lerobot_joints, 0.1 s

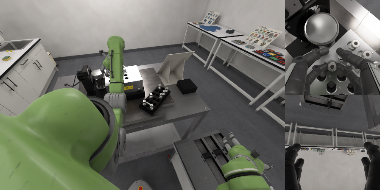R joints -21 -22 36 126 115 111 76, 500 -169 1178, 79 -22 -57, 28 96 0, 126, tips 18 -74 147, 18 74 147, -18 74 147, -18 -74 147. L joints 44 24 61 45 98 142 -102, 411 670 1237, -10 49 -86, 98 20 0, 14, tips 18 15 147, 18 -15 147, -18 -16 147, -18 15 147. Torso joints 835. Base. Head 42 46. Camera 93 56 1683, 52 46 -72, 67 -74 0
{"right_j1.pos": -20.8, "right_j2.pos": -21.8, "right_j3.pos": 35.7, "right_j4.pos": 126.4, "right_j5.pos": 114.5, "right_j6.pos": 111.3, "right_j7.pos": 76.4, "right_grip.pos": 100, "right_thumb_x.pos": 18.4, "right_thumb_y.pos": -73.9, "right_thumb_z.pos": 146.6, "right_index_x.pos": 18.4, "right_index_y.pos": 73.8, "right_index_z.pos": 146.7, "right_middle_x.pos": -18.4, "right_middle_y.pos": 73.7, "right_middle_z.pos": 146.7, "right_ring_x.pos": -18.4, "right_ring_y.pos": -73.8, "right_ring_z.pos": 146.7, "left_j1.pos": 44.3, "left_j2.pos": 23.7, "left_j3.pos": 61.4, "left_j4.pos": 44.7, "left_j5.pos": 97.6, "left_j6.pos": 142.2, "left_j7.pos": -102.0, "left_grip.pos": 11, "left_thumb_x.pos": 18.4, "left_thumb_y.pos": 15.0, "left_thumb_z.pos": 147.0, "left_index_x.pos": 18.4, "left_index_y.pos": -14.9, "left_index_z.pos": 146.9, "left_middle_x.pos": -18.4, "left_middle_y.pos": -15.8, "left_middle_z.pos": 146.5, "left_ring_x.pos": -18.4, "left_ring_y.pos": 15.3, "left_ring_z.pos": 146.7, "t1.pos": 835.1, "forward.pos": 0.0, "left.pos": 0.0, "turn_left.pos": 0.0, "pan.pos": 42.0, "tilt.pos": 46.0}

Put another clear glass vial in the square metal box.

{"right_j1.pos": -20.8, "right_j2.pos": -21.8, "right_j3.pos": 35.7, "right_j4.pos": 126.4, "right_j5.pos": 114.6, "right_j6.pos": 111.3, "right_j7.pos": 76.4, "right_grip.pos": 100, "right_thumb_x.pos": 18.4, "right_thumb_y.pos": -73.8, "right_thumb_z.pos": 146.7, "right_index_x.pos": 18.4, "right_index_y.pos": 73.6, "right_index_z.pos": 146.7, "right_middle_x.pos": -18.4, "right_middle_y.pos": 73.6, "right_middle_z.pos": 146.7, "right_ring_x.pos": -18.4, "right_ring_y.pos": -73.6, "right_ring_z.pos": 146.7, "left_j1.pos": 44.4, "left_j2.pos": 24.0, "left_j3.pos": 61.2, "left_j4.pos": 44.5, "left_j5.pos": 97.6, "left_j6.pos": 142.1, "left_j7.pos": -102.0, "left_grip.pos": 22, "left_thumb_x.pos": 18.4, "left_thumb_y.pos": 21.4, "left_thumb_z.pos": 147.0, "left_index_x.pos": 18.4, "left_index_y.pos": -21.3, "left_index_z.pos": 146.9, "left_middle_x.pos": -18.4, "left_middle_y.pos": -15.4, "left_middle_z.pos": 143.4, "left_ring_x.pos": -18.4, "left_ring_y.pos": 14.8, "left_ring_z.pos": 143.6, "t1.pos": 835.2, "forward.pos": 0.1, "left.pos": 0.0, "turn_left.pos": 0.0, "pan.pos": 41.9, "tilt.pos": 46.0}
